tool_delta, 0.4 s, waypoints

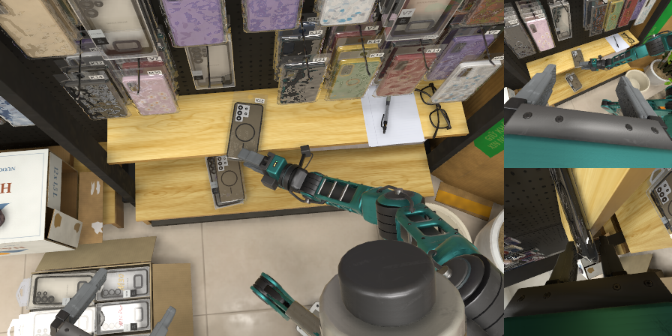R -20 1145 376, -80 36 47, 31 93 -18, 36. L -162 625 9, 36 52 77, 88 9 -47, 94. Camera 1554, -1 96 29, 100 1 0

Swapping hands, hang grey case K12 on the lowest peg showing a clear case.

R500500500500500500471
